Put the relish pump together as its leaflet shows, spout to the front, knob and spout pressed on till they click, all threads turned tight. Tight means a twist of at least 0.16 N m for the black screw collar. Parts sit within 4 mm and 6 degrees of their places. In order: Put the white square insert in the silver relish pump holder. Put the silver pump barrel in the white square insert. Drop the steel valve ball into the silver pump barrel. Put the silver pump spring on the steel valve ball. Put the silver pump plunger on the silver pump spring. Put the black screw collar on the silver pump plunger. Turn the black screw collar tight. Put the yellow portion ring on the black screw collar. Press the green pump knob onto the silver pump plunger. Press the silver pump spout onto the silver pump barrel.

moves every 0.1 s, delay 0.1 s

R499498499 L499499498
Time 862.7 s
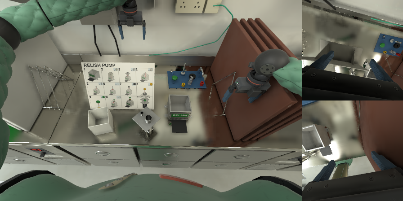C555 R600630342500600500600500498110e689588253 L475606433500600500600500497110e374557356

R497493500 L496499494500498500500
R493485500 L491501487500494500460
R487474501 L485503479500489500460
R483465503 L481505472500485500460
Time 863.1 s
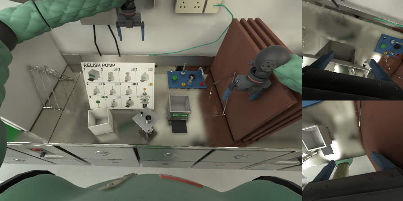C555 R598625342500600500600500497110e688589255 L473607430500600500600500504110e372557354

R481460504 L479505469500483499500
R479456504 L478506466500481499460
R479457503 L479506467500482500460
R480462502 L481505470500484500460
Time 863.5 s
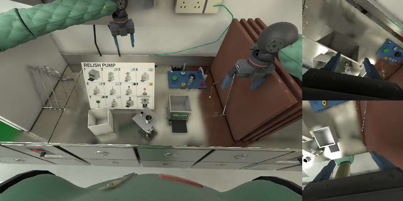C555 R590608345500600500600500497110e683595268 L464610416500600501595500531062e360559346

R480464501e487495540 L482505471499485500500
R478466499e492479538 L482505471499485500500
R477466496e492473537 L481505471500484500500
R475467494e492475535 L480506469500483500500
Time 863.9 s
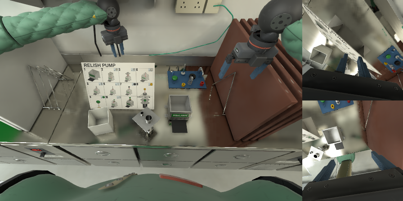C555 R581593345500600500600500497110e679591284 L457613404500600500585500552030e350561338

R474469494e490476534 L479507467500482500500
R478475494e491479528 L478509467500482499500
R485483495e495481518 L479512468499482499500
R491490496e497487511 L479514467499481500500
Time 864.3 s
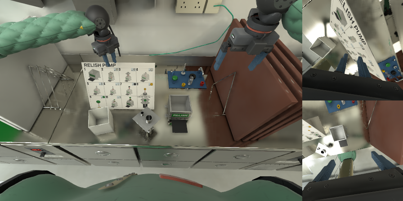C555 R572581343500600500600500497110e677579297 L448617390500600501568499574030e340563327

L481514468500481500500
L481517469500481500500
R501499499 L481519469499481500500
L482520471500481500500e486505478
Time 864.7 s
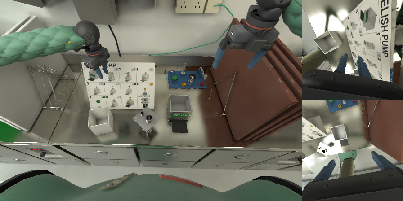C555 R570579343500600500600500497110e676575299 L439625377500600500543499590030e330565315

L483522472500482500500e487503479
L483524472500482500500
L482524472500481500500
L483524473500481500500
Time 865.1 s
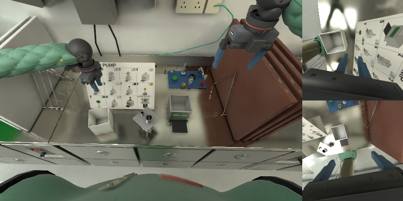C555 R570580343500600500600500497110e677575299 L432635365500600501515499599030e323567304

L484524474500482500500
L488526479499482500500
L492527486499483500500
L496523493500488500500
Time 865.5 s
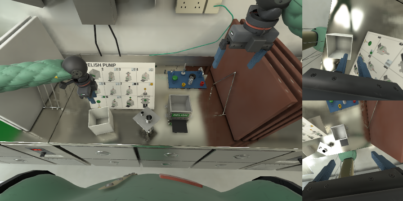C555 R571580343500600500600500497110e677575300 L425649355500600500485500599030e318571293

L499519496500492500500
L500510498500496500500
L500503499
L500499499
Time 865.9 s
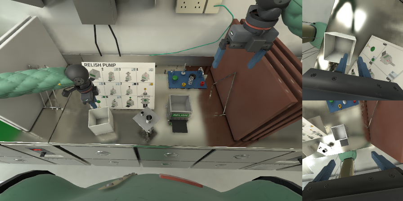C555 R570580343500600500600500497110e677575299 L425654354500600500477500597030e318573292

hold
hold
hold
hold
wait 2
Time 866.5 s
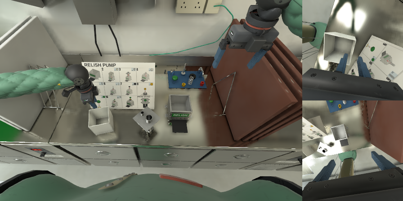C555 R571580343500600500600500497110e677575300 L425654354500600500477500597030e318573292

R500498497 L501497498
hold
R501498498
hold
hold
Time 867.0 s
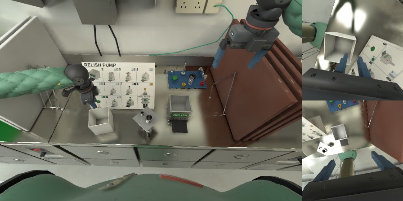C555 R571579343500600500600500497110e677575300 L425654354500600500477500597030e318573292

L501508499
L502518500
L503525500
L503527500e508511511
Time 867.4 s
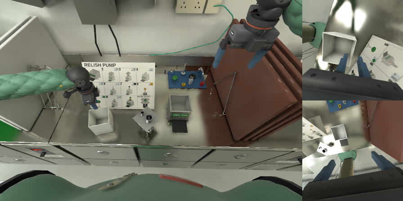C555 R571579343500600500600500497110e677575300 L425660354500600500477500597030e319576293

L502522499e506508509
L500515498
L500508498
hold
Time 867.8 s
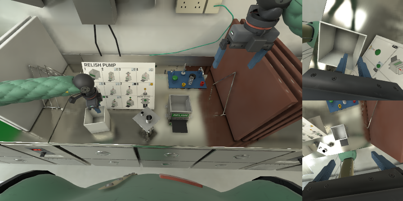C555 R571579343500600500600500497110e677575299 L426668354500600500477500597031e320578294

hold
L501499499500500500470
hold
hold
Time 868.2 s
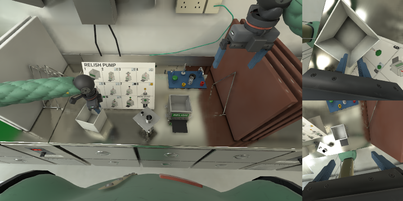C555 R571579343500600500600500497110e677575300 L426669354500600500478500597030e320578295

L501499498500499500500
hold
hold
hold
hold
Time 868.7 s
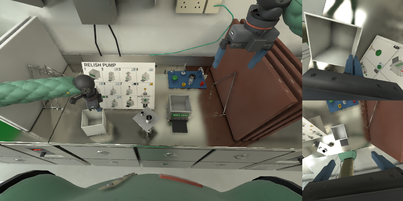C555 R571579343500600500600500497110e677575299 L426669354500600500477500597003e320578294

L499499499500500500518
L497499498
L491499497
L486499496
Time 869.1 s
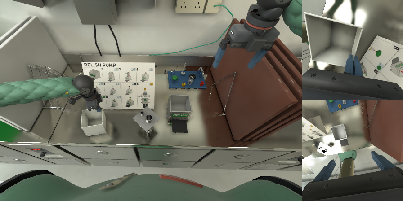C555 R571579343500600500600500497110e677575299 L425669354500600500477500597003e320578294

L484499495
L484499495
L485499495
L488499496
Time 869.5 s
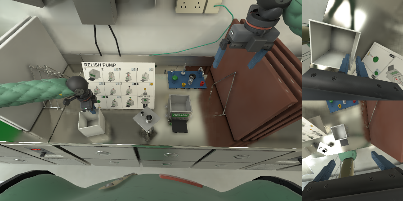C555 R571579343500600500600500497110e677575300 L417669352500600500477500597021e316575287

L493499497
hold
hold
L501499499500500500480
hold
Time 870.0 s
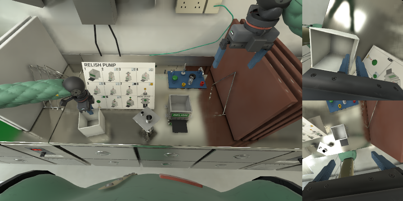C555 R571579343500600500600500497110e677575300 L415669352500600500477500597021e315574285

hold
hold
hold
hold
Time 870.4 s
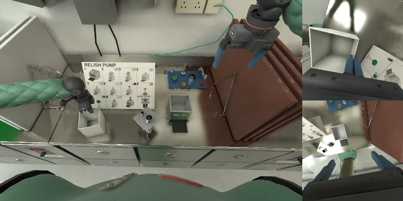C555 R571579343500600500600500497110e677575300 L415669352500600500477500597003e315574285

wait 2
L501488499
L501477499
L501465499
L500456499
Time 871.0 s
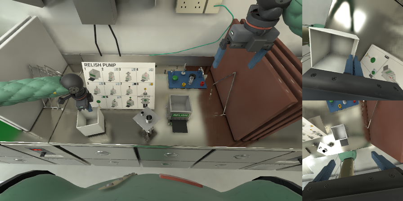C555 R571579343500600500600500497110e677575299 L415663352500600500477500597003e315573284

L500451499e498484500
L501449499e498483501
L501449499
L500449500
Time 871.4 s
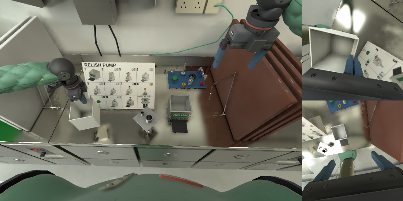C555 R571579343500600500600500497110e677575300 L415642352500600500477500597003e313565282

L501453500
L501459499
L501468499
L500478499
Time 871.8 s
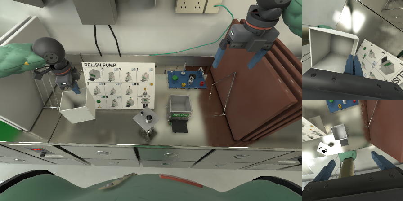C555 R571579343500600500600500497110e677575300 L415623352500600500477500597003e312560280

L500488499
hold
hold
hold
B500498500
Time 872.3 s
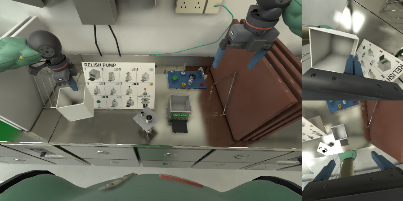C555 R571579343500600500600500497110e677575300 L415619352500600500477500597003e311559280

B500494500
R502499498 B499487500
B498480500
B498474500
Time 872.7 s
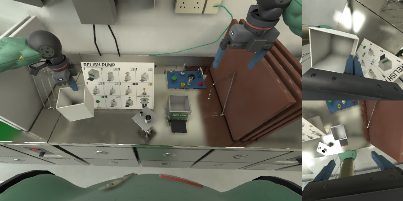C555 R571579343501600500600499497110e679575299 L416620352501600500477500597003e313559280

B498468499
B497461499
B497456499
B497450499
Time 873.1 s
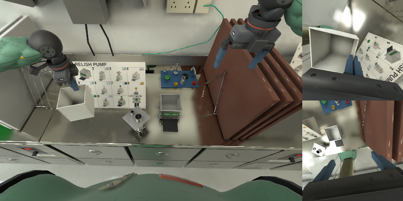C555 R572579343500600500600500497110e678575298 L416619352500600500477500597003e312559280

B496448499
B496444499
L501498498 B496441499
B495440499
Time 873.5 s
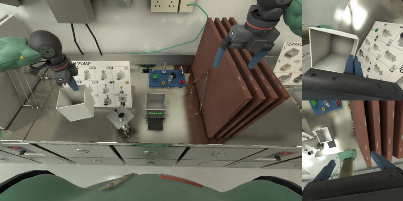C555 R571579343500600500600500497110e678575299 L416619352500600500477500597003e312559280

B495439499
B496439499
B496440499
B496441499
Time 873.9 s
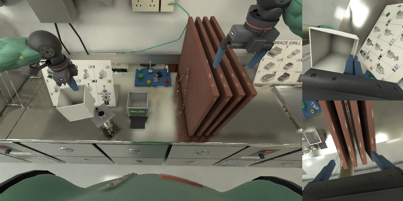C555 R570579343500600500600500497110e677575300 L415619352500600500477500597003e311559280

B496443499
B496448499
B496451499
B497456499
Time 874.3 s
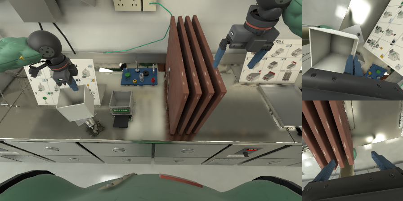C555 R570580343500600500600500497110e676575300 L415619352500600500477500597003e311559280

B497460500
B497466500
B498473499
B499479499
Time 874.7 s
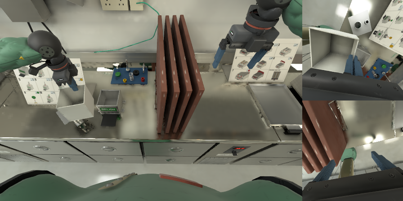C555 R570580343500600500600500497110e676575300 L415619352500600500477500597003e310559280

B499486500
B499493500
hold
hold
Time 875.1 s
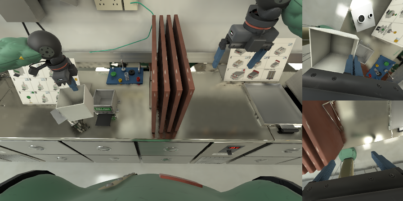C555 R570580343500600500600500497110e675575300 L414619352500600500477500597003e310559279

hold
hold
hold
L503498500
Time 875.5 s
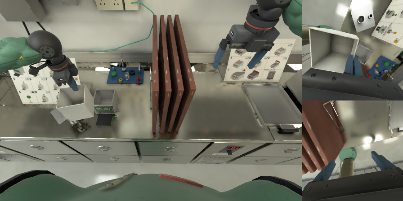C555 R571579343500600500600500497110e677575300 L415619352500600500477500597003e312559280

L504499507500501500500
L505500517500503500500
L508501528500505500500
L510502535500506500500
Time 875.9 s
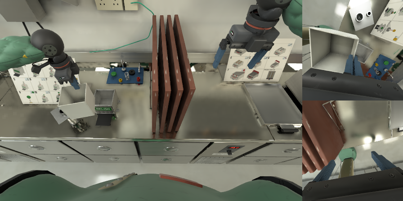C555 R571579343500600500600500497110e677575300 L416620356500600500479500598003e313560284

L512503540500507500500
L513503542500507500500
L513503542500507500500e520505539
L512505538501507500500e520506535
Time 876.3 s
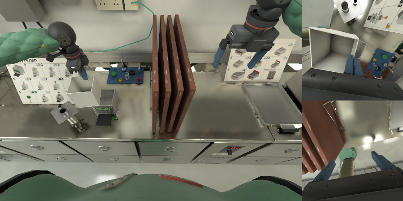C555 R571579343500600500600500497110e677575299 L422622376500600499490501600003e322564301

L509511529501507500500e518510528
L505518517500506500500e513511519
L502519507500505500500e509509512
L500514501
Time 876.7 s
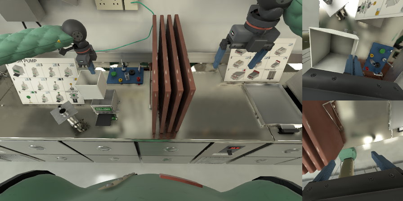C555 R570579342500600500600500497110e677575299 L424628387500600500499500600003e325567307

L500507499
L500502498
hold
hold
